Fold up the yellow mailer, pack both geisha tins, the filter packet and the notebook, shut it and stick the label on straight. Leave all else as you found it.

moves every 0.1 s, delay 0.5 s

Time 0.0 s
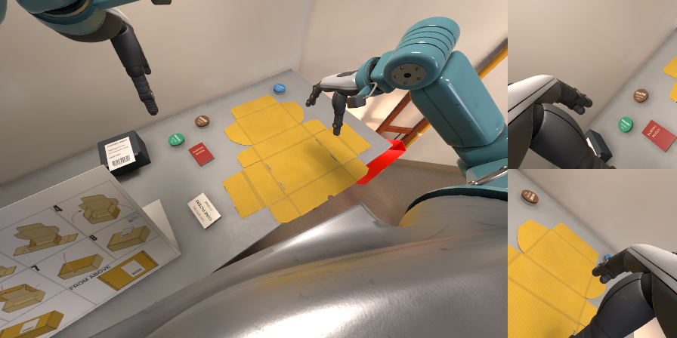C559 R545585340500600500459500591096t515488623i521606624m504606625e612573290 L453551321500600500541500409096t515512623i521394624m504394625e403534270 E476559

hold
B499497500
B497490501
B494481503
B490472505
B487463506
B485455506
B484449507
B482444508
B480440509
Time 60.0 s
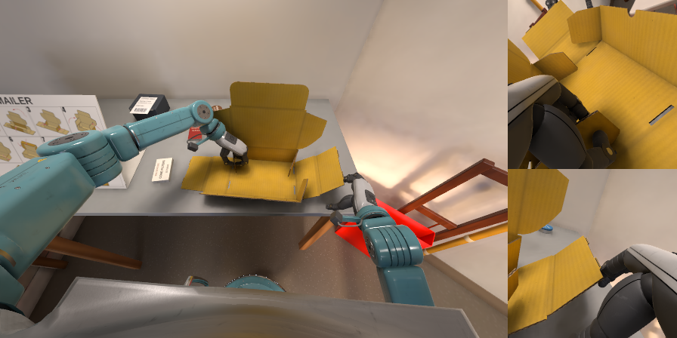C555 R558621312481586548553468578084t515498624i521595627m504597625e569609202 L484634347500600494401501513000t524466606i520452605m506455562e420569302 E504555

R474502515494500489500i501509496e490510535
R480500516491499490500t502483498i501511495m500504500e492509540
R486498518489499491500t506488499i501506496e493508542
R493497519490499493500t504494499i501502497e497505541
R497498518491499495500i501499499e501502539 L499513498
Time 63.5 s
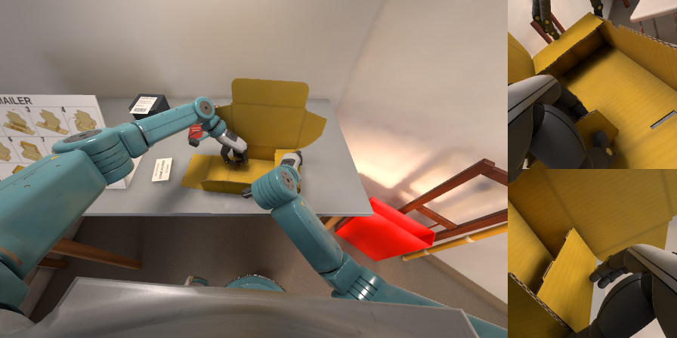C555 R531619324540591513521477595081t516499625i521594625m504596625e553611248 L484635348499599486401501512000t523467607i520453606m506455563e426568303 E504555

R492509500e500497508
R492509500497500501500e500497506
R492510500498500502500e501498505
R492512500498500505500t501500500e502500502
R494514500499500506500i500497501e504501500
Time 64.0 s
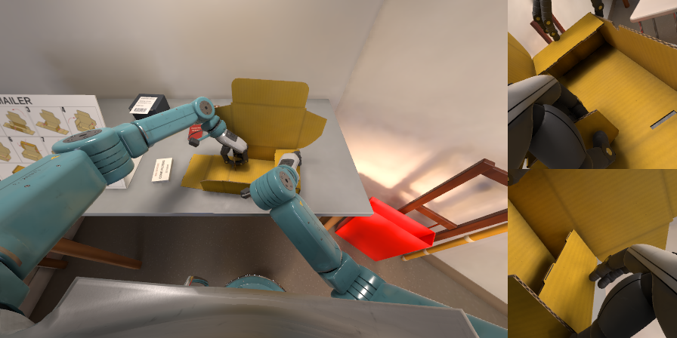C555 R529619324540591513521477595082t514499625i522596626m504596625e553610250 L484634348499599486401501512000t523467607i520453606m506455563e426568303 E504555

R496516500500500507500e506502496
R498519500500499508500i498501500m503495501
R501519500501499509500i498502499m503494501
R504517499501500509500m501494501
R506515499501500507500m500495501
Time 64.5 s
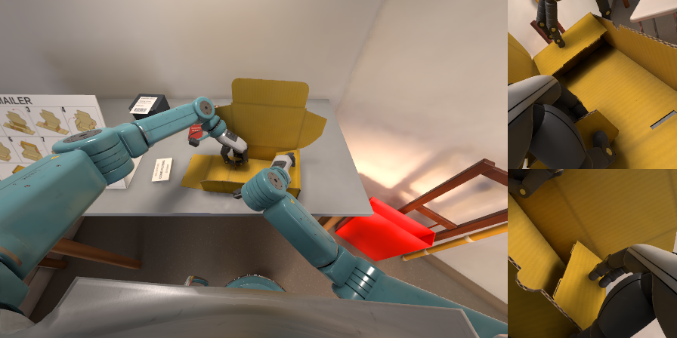C555 R524622325537592513523478595084t515498624i524594626m502599625e554609252 L484635348499599486401501512000t523467607i520453606m506455563e426568303 E504555

R507513499502500506500m499496501
R506510499501501505500
R504506499
R502503500500500501500m498500500
R501502500500500500500
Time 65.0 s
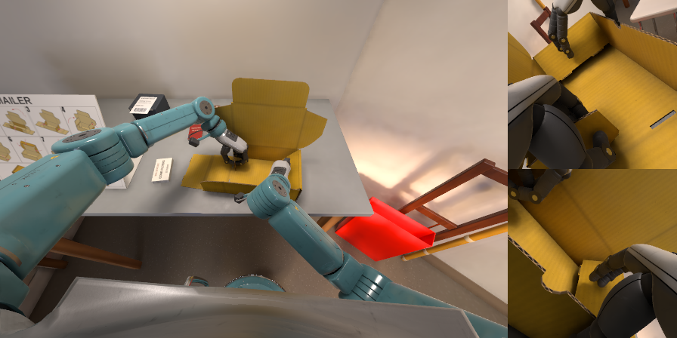C555 R523629325525595517524477594083t515498624i521595625m506596625e558611247 L484634348499599486401501512000t523467607i520453606m506455563e426568303 E504555

hold
R504501496496496500500m498501500 L500505499
R508501489492488501500 L500507499
R511501485489482502500
R512501487489479501500m499500500e533496498 L499507499
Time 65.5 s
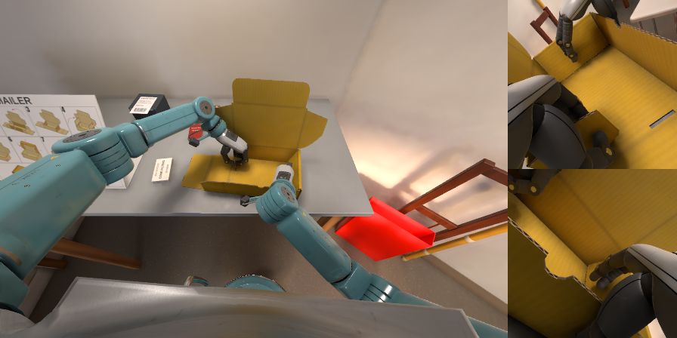C555 R524632324520596520525476594082t515498624i521595625m505594626e561612244 L484634348499599486401501512000t523467607i520453606m506455563e426568303 E504555

R513501492492476500500e539493501
R515501497495472499500m498497500
R517501502496469498500m498496500
R517501505497469498500m498496500
R517501509498469498500m498496500
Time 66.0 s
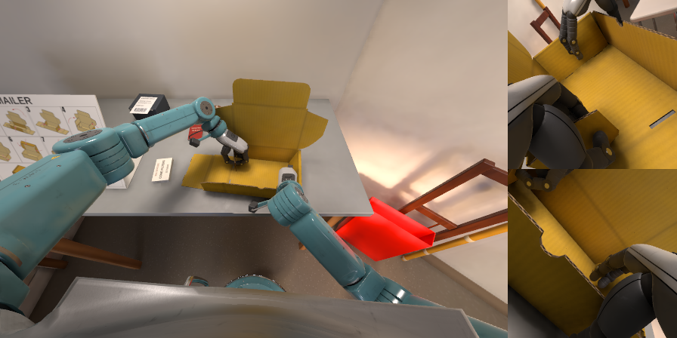C555 R527632320515598512507487599084t515498624i521595625m505597625e571611243 L485635348499599487401501512000t523467607i520453606m506455563e426568303 E504555

R516501512499469498500
R515501514500468498500
R514501514501468498500
R514501515502468500500
R513501516503468501500m500498501
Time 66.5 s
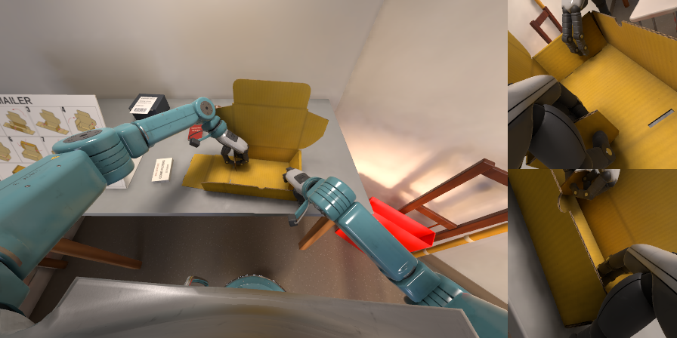C555 R534632319512598512454495589084t515498624i521595625m504597625e594603246 L485635348499599487401500513000t523467607i520453606m506455563e426568303 E504555

R512501517504469502500
R510501517504469502500
R507501514503476502500m500498500
hold
hold
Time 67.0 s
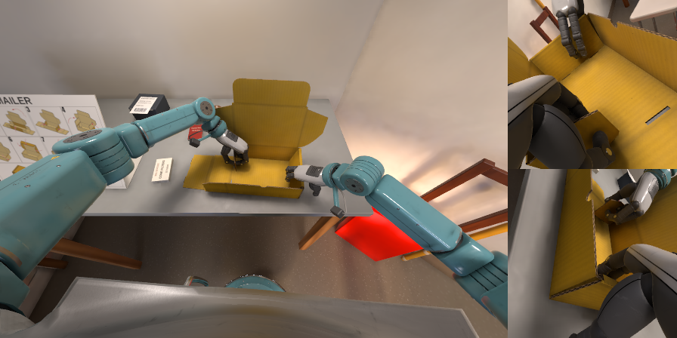C555 R541633326506598520412496548083t515498624i521595625m503595625e608589255 L485635348499599487401501512000t523467607i520453606m506455563e426568303 E504555

R500500501500500500500m501499500
Ri500500501
hold
hold
R500500502t500502500i500498500m500499500
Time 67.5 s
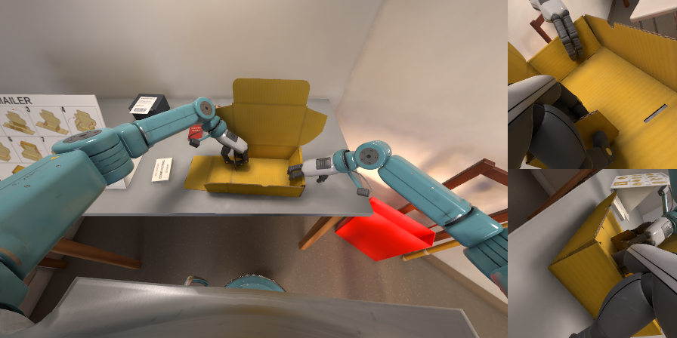C555 R544633332495597525401492511083t515498624i521596625m503595626e608585260 L485635348499599487401501512000t523467607i520453606m506455563e426568303 E504555

R499501503501500500500t500504501i500499500
R498501503t500513501i500493501m500496500
R498501503501499500500t500518501i499489502m500494500
R497500503t501524499i499484501m500491499
Rt501518499m500493500
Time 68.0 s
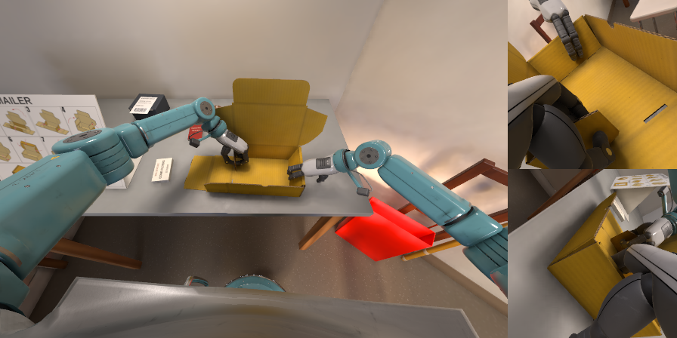C555 R543633332495597525401492511083t515498624i521596626m504596625e608585261 L485635348499599487401501512000t523467607i520453606m506455563e426568303 E504555

R498501502501500499500t501513499i500489500
R498501503501499499500t500501500i500496500m500500501
R498500503t499486500i501498498m500496500
R498501502t499488500i500510498m500497500
R498501502501499500500m500495500
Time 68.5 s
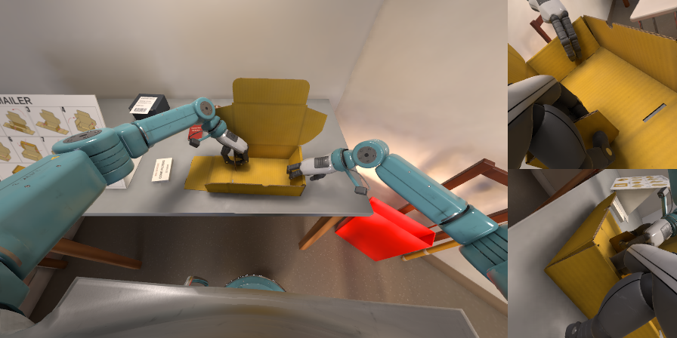C555 R542633333494596527401492510047t516524625i520585627m504587625e607585261 L485635348499599487401501512000t523467607i520453606m506454563e426568303 E504555

R498500502t500500499i500508500m500499500
R497500503t500508499i500492500m500498499
R497501503t501516498i500484500m500495499
R497501502501500499500t501523495i500479498m500492498
R498501502501499499500t501521495i500484499m500492499
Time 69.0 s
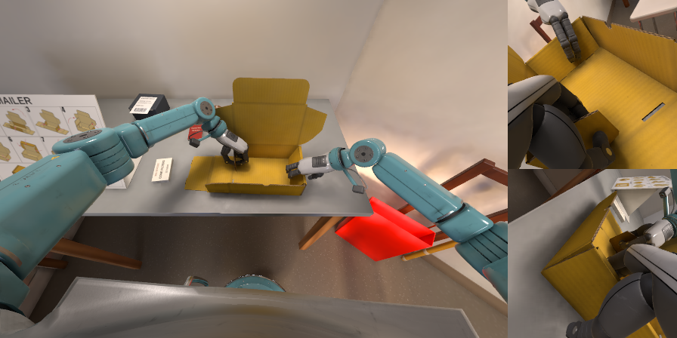C555 R541633334495596528401492508058t515515625i521590625m504584625e606586263 L485635348499599487401501512000t523467607i520453606m506454563e426568303 E504555

R498500503501499500500t501515495i499488498
R498500503t500504499i499494499m500499500
R497500503501500500500t501508497i499493499m500498500 L499506499
R497500503501499500500i500494499
R496500503501499500500t501518494i500486497m500490499
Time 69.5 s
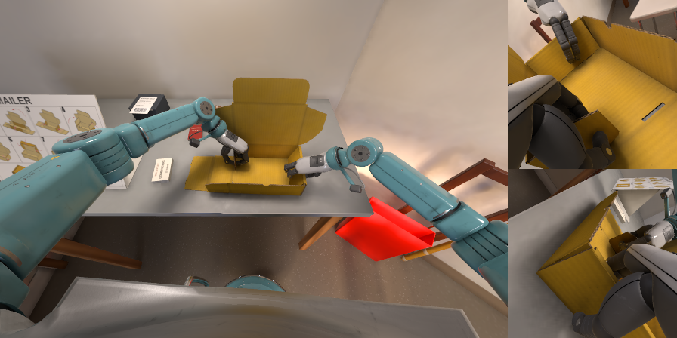C555 R539633335495596529400493507026t516536621i521575625m504577624e605586264 L485635348499599487401501512000t523467607i520453606m506454563e426568303 E504555

Rt501519494m500490499
R495500503501499500500t501520493i500486497m500491499 L499506499t497489493i503514489
R494501503t501522492
R494502502502500500500t501522491
R494503501502500500500
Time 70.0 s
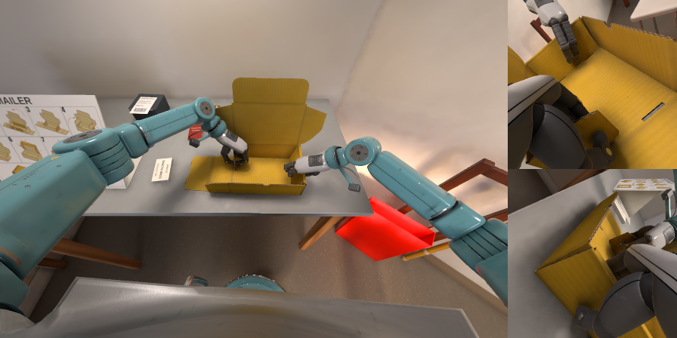C555 R539633336495595530400493506021t517536621i521571624m505573624e604586264 L484635348499599487401501512000t523467607i520453606m506454563e426568303 E504555

R494504501502500500500
R493505501502500500500t500522491
R493506501502500500500m500497499
R493507501502499500500t501521492i499488497m500496499
R493507500502499500500
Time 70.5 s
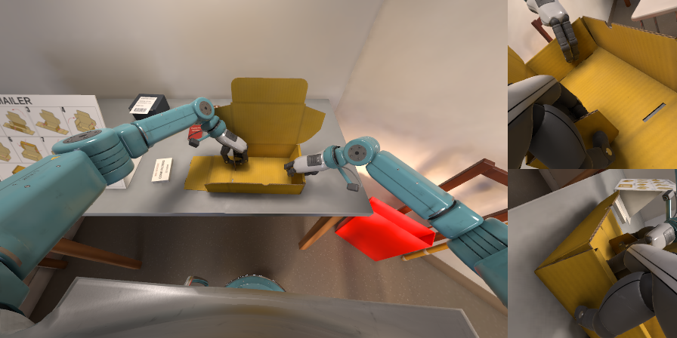C555 R538633337496594533400494505016t517536622i521567624m504567624e604586264 L484635349499599487401501512000t523467607i520453606m506455563e425568303 E504555

R494508500502500500500
R495508501503500500500i500489496
R497507501504500500500
R498506501504499500500
R499505502504499500500
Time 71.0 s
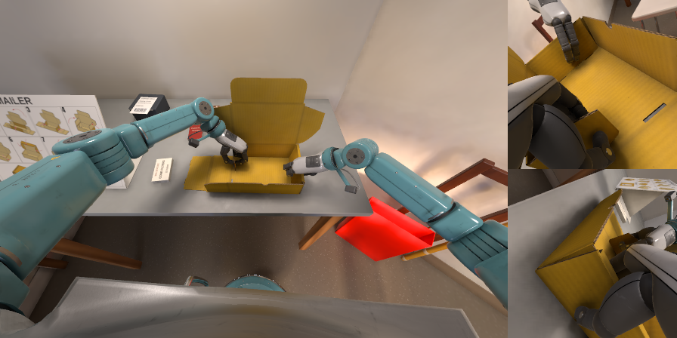C555 R537633337497593537400495505016t517535622i521566624m504566624e604587264 L484635349500599487401501512000t523467607i520453606m506455563e425569303 E504555

R500504501504500500500
R500504501504500500500
R500503501504500500500
R500503501503500500500
R500502502502500500500t501522491i499486496m500493498
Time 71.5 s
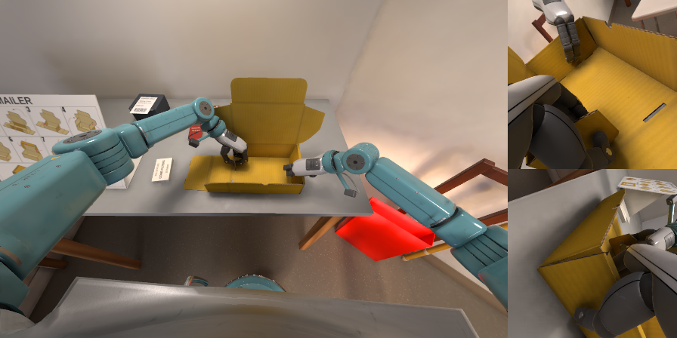C555 R538633337498590543400495505015t517535623i521565623m504566624e605587261 L484635349500599487401501512000t523467607i520453606m506455563e426569303 E504555

R501502502
hold
R500501501
Rt501521491i500488496m500494498
hold
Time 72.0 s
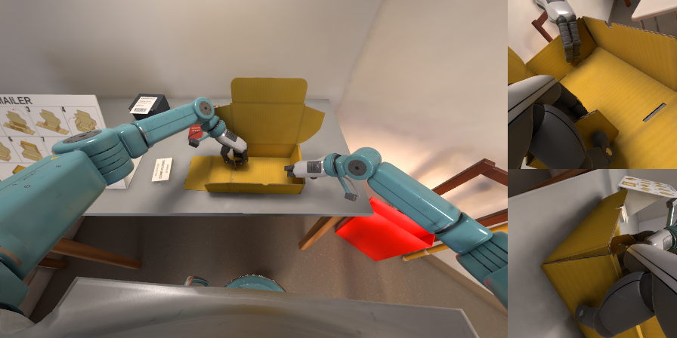C555 R538633337498588548400495505013t517537622i521565623m504566624e606588259 L484635349500599487401501512000t523467607i520453606m506455563e426568303 E504555

Rt501520491i500489497m500494498
R498500501t501520491i499489497
Rt501520491m500494498
Rt501521491i499489496
hold
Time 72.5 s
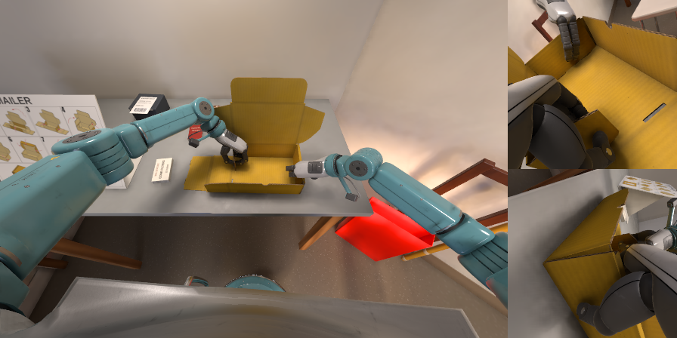C555 R539633337498587548400495505005t517541622i521560623m504562623e607588259 L484635349500599487401501512000t523467607i520453606m506455563e425568303 E504555

hold
R498500502
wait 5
R497502501505500500500t500518492i500491497
R496505500510500499500t500516493i500492497m501496498
R496509499510500500500t500515494i500493498m501496499
R497511500508500500500t500514495i499494498m500497499
R497513500506499500500t501514495i499495499
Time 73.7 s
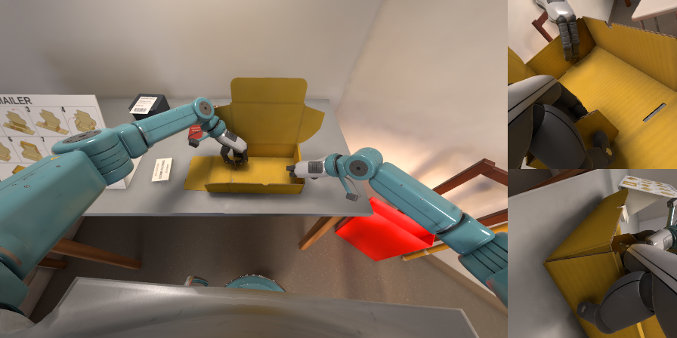C555 R539633337498587549400496505004t517541622i521560623m504561623e607587259 L484635349500599487401501512000t523467607i520453606m506455563e425569303 E504555

R497514500505499499500t502514495i499496499
R498516499505500499500i500496499m500499500
R498518499505500499500t502514495
R498518499504499499500i500497499
hold
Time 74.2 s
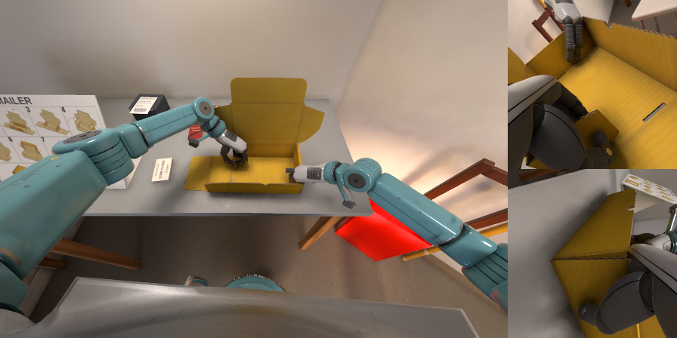C555 R539634337499579561400495504005t515539623i521558623m504560623e608590254 L484635349500599487401501512000t523467607i520453606m506455563e426569303 E504555

hold
hold
R499512500499497500500
R498507501493496500500
R498501502491496500500
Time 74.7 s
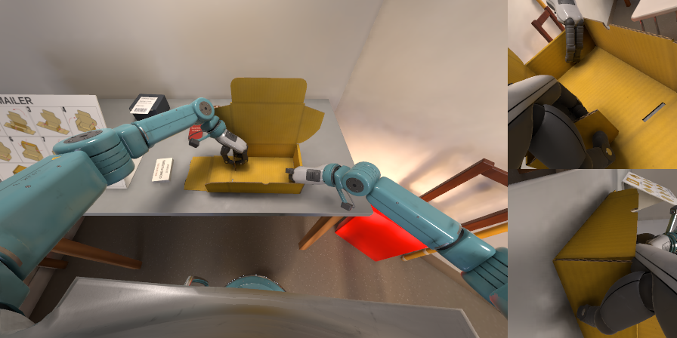C555 R539635338500577563400496505006t514539623i521558623m504560623e607590253 L484635349500599487401501512000t523467607i520453606m506455563e426569304 E504555

R498496501491496501500 L502505497
R504496496494498501500 L509505494498502501500
R511497491498500501500i500494498m500498499 L516505491498503501500
R517499489500501501500t501513495i500493498m500497499 L521506488498504501500
R517499489501502501500 L522506488499504501500
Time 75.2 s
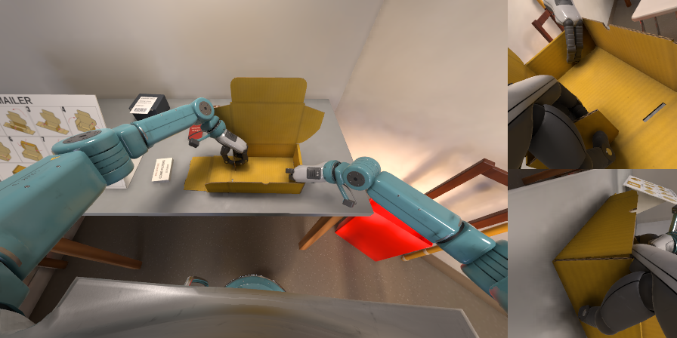C555 R539635337498584555400497502005t513539623i520559623m504560623e607588257 L484635348500599487401501512000t523467607i520453606m506455563e425569303 E504555

R517499489501502501500 L521506489499504501500
R515499489500502501500 L520506489498504501500e515499502
R510499493 L513506491e511499502
Rt500514495 Le507501500
R499499501500500500500
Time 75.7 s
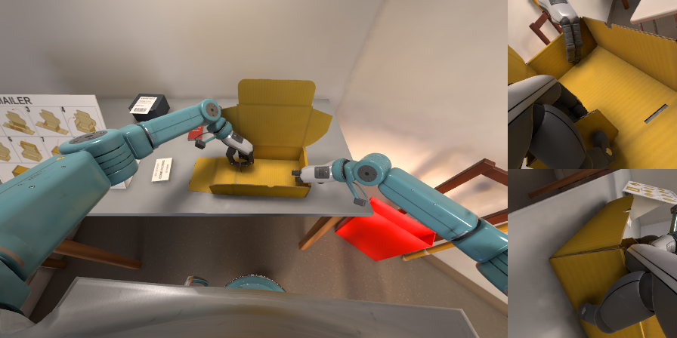C555 R545634332498587550400496503005t515540623i521560624m504560624e612585253 L491635345499599487401501514000t523467607i520453606m507455563e428569303 E504555

hold
hold
Rt500510496i500495498 Lt499491496i503511491
Rt500503499i500498500m500499500 Lt499497498i501504497
Rt500499500i500501500m500501500 Lt500501500i500499500
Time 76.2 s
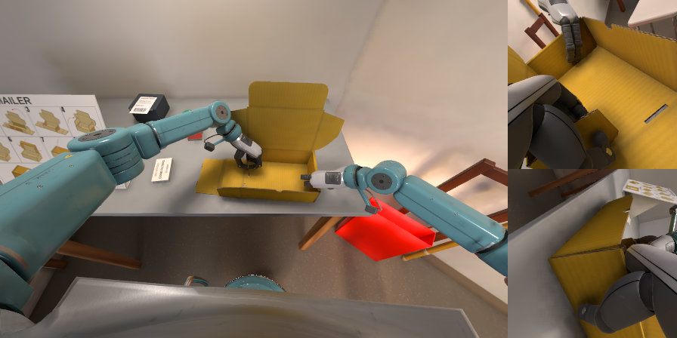C555 R550634329499587550400496505005t515540623i521560624m504560624e616582249 L496635343499599487401501516000t523467607i520453606m507455563e431569304 E504555

Rt500499500m500502500 L501505497t500502500i500499501
Rt500499500i500502500m500503500 L501505497t500503500i500498501
Rt500499500i500503500m500503500 Lt500503500i499497501
Rt500493500i500506500m500505500 Lt499506501i499493501m500500502
Rt500490500i500507501m500504501 Lt497510500i498484500m500501506
Ri500505501 Lt493516499i498484500m500501505
Rt500494501i500501501 Lt490519502i498484500m500501507
Lt493513502i498487500m500500506
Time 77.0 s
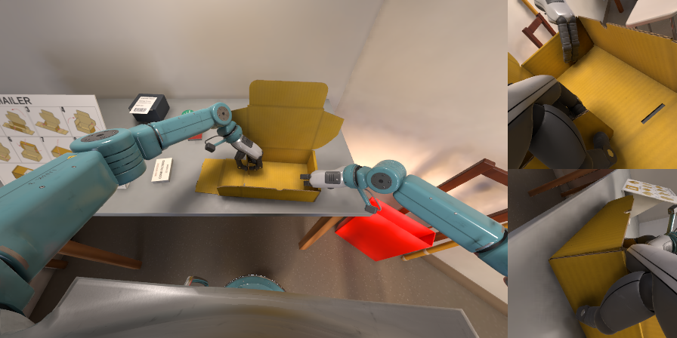C555 R550634329498586550400495505010t515537624i521562624m504562624e616582249 L497636342498599486402501517001t523469607i520451607m506455563e432569304 E504555

Lt498504503m500500505
Lm500500503
Rt501500500 Lt501496501
Lt500497501
Lm500500501
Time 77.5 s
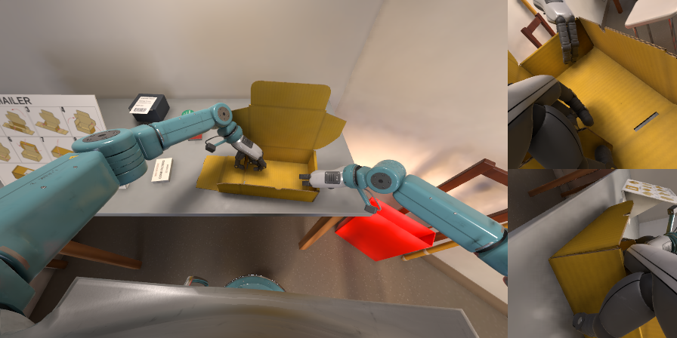C555 R550634329498586550400495505025t514527624i521568625m504567625e616582249 L497636342498599485402501518028t516488608i517432608m507456570e432569304 E504555

R500497498
R500482489
R499465481t500503500i500498500m500498501
R495458483498502500500t500506500i500495500m500496501
R489462493494504500500m500496500
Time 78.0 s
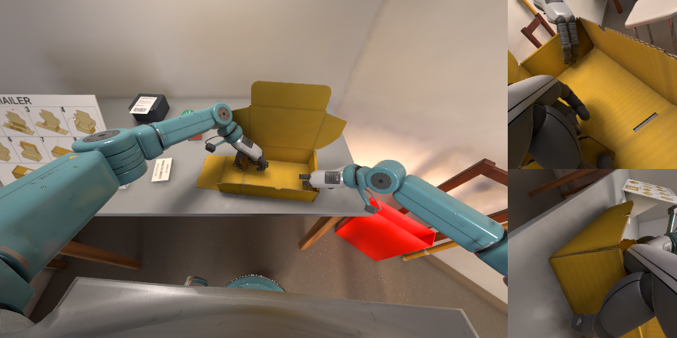C555 R550634329498587550400495505026t515527625i521567625m504567625e616582249 L497636342498599485402501518032t515488611i516425607m506457574e432569304 E504555

R480475512490507500500t500505500i500495500m500494500
R473488528487509500500t500502500i500499500m500498500 Lt501500500
R471499536485510500500t500507498i500495499m500497499
R472509534487510500500t500502500i500499500m500499500
R479526524492506500500t500506498i500495499m500497499
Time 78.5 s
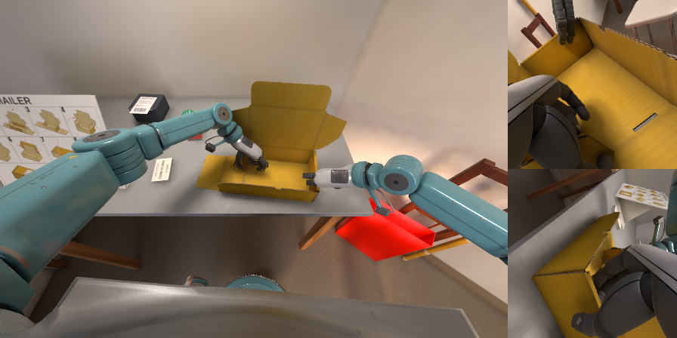C555 R548620323500588548400496507020t515530625i521564625m504565626e620577249 L497636342498599486402501518031t515487611i516425607m506457574e432569304 E504555

R487540514497502500500t500498501i500500501m500499501 L500499500501499500500
R493543507 L499497501507498499500
R496537504m500501500 L498494501513496499500
R498525502 L496492500516495499500
R499517500 L497491501517496498500
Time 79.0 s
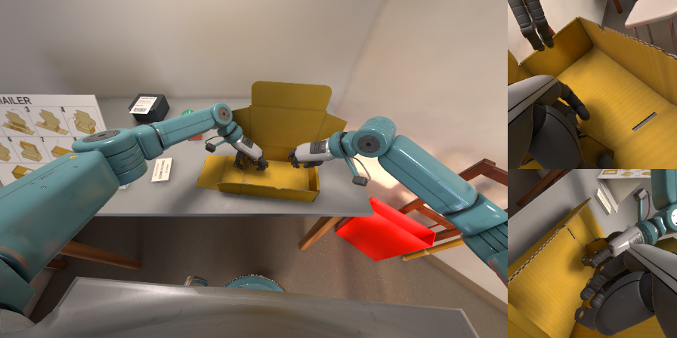C555 R535618336505596527403499523009t515536624i521560625m504560625e602583269 L497636342498599485402501518031t516487611i516425607m506457574e433569304 E504555

R500512500 L497492501517496498500
R503515499 L498492501516495498500
R504515499i500504501 L498493501516495498500
Ri500505501 L498494502515496498500
Ri501506501 L499496502509498499500e490495498
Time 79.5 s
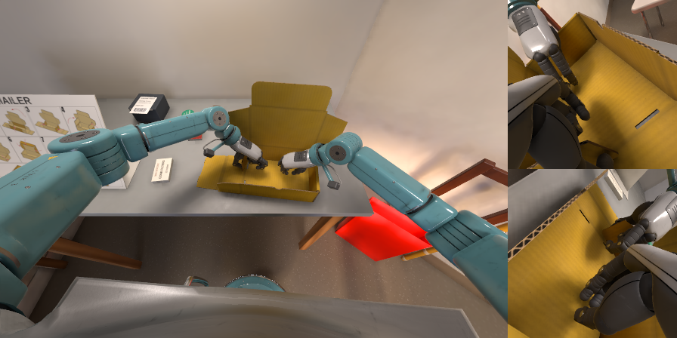C555 R532635340505597525403499524009t515535625i521558625m504560625e597589268 L496634343499600505401499512031t516487611i516425607m506457574e419567302 E504555

Ri501506502
Ri501506502
Rt500499500i501507502
L503501502
R503515499i501508502 L516500505500503500500
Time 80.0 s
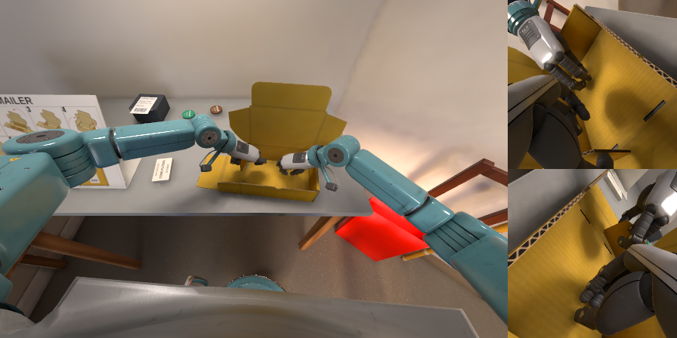C555 R531636340505596526403498524009t515535624i521556624m504560625e597589269 L495629345502594533400500504031t516487611i516425607m506457574e409565300 E504555

R503516499t500498500i501508503 L531499509500506500500
Ri501509503 L539499512500505500500t499500500
Rt500502500i500505502 L538501515
Rt501506499i500501501m500498500 L531502519
Rt501508498i500499500m500498499 L521502517i500499500
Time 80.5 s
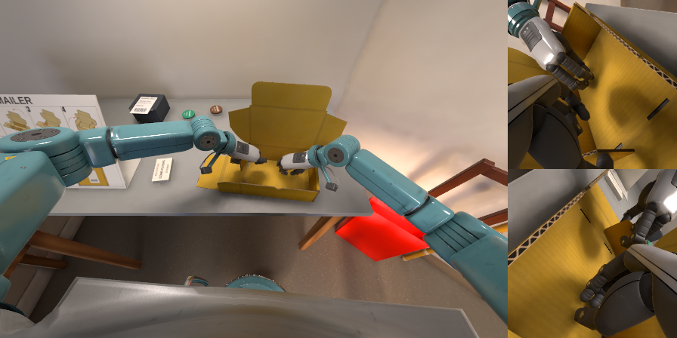C555 R531636340505596527403498524009t515535624i521557624m504560625e597589269 L497629346502594534400500505031t516487611i516425607m506457574e412565301 E504555

L497500500497496497500
L474498479493491493500t499499499e459499492
Rt501501500i500502501 L460499469492487492500
Ri500503502 L458500469493484493500
Rm500500501 L456501473494480494500t501500499
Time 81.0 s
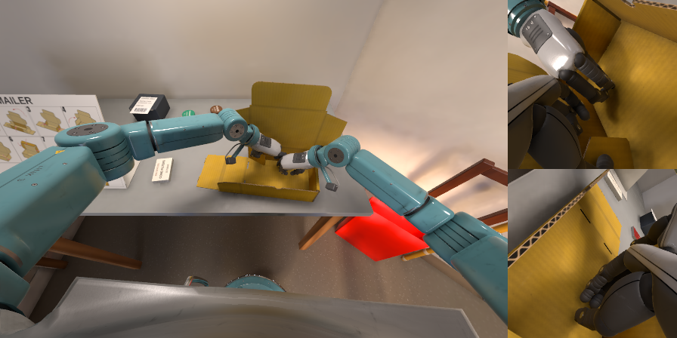C555 R531636340504596527403498524006t515536624i521556624m504558625e596589269 L514629353503594533400500510032t515488611i516425607m506457574e430566305 E504555

Rt500499501i500504502 L454501478494478495500t501499498
Rt500498501 L452501484494476496500t501497497
Rt500497501m500501500 L454501488494476498500t501496497
Rt500496501i501504502 L463503487495479500500t501496498
Rt500495501i501505502 L475503485497484501500
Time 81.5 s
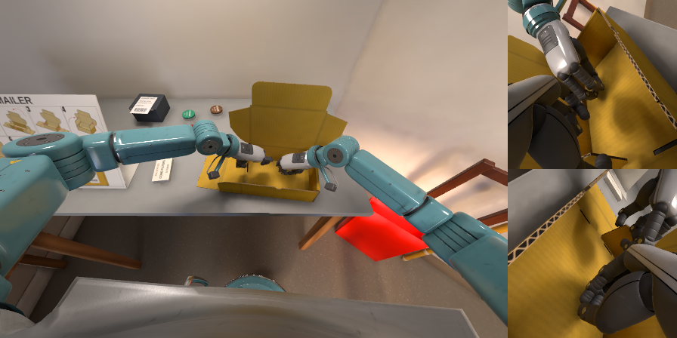C555 R530636340504596527403497524000t515541622i520554623m504558624e596589269 L495628339508597524402512483031t515487610i516425607m506457574e404567296 E504555

L487503482498489502500
L496502480498493502500t500499500
L507501481
Rt501498501i500504502 L514501486
Ri500503502 L520501497500501501500
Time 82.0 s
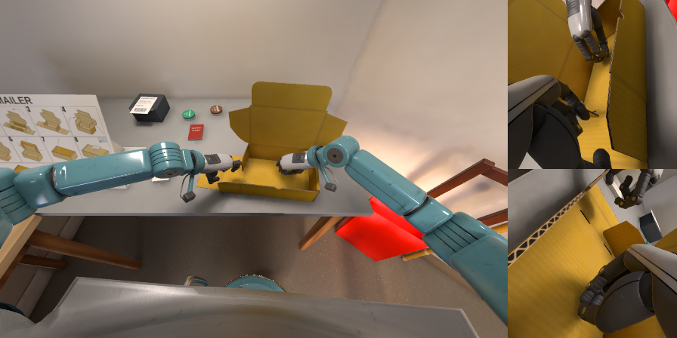C555 R531636340504596527403497524001t515540622i520554623m504558625e596589269 L474629330503598518416513446027t516482607i516425607m506457574e387571280 E504555

Rt501499501 L523500509500503501500
L520500524499508501500
Rt501498501 L516499535499513501500
Rt501497501i501504502 L523499535499518501500
Rt501496501 L532498527500520500500
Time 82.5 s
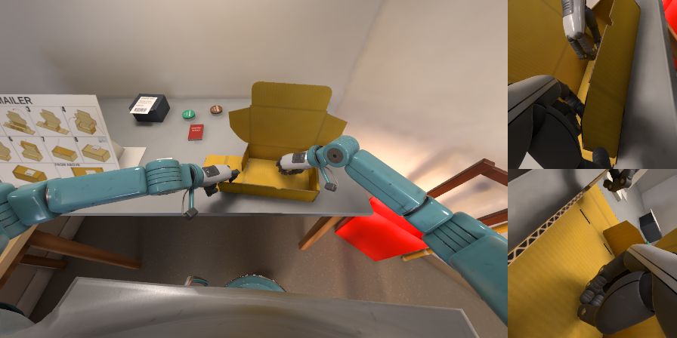C555 R531636340504596527403497524002t515540622i520554623m504559625e596589269 L477629322500599517420510441026t516481607i516425607m506457574e389575278 E504555

Ri501505502 L539498514500521499500e532488528
L541499502500521500500e532491523
Rt500496501 L539500489500520500500e529496517
L535501479500518500500e524500510
L526502475500515500500e516502505
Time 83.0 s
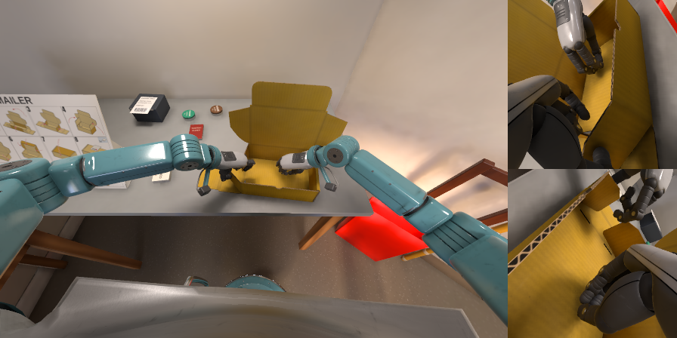C555 R531636340504596527403497524002t515540623i521554623m504559625e596589269 L492628336503599516406509467026t517482607i516425607m506457574e401571292 E504555

L516501477499512499500e507502502
L502494494497509493500t500499499
Rt500497501 L489485515495507488500
Ri500504502 L475479525491506491500
L466477525489506495500
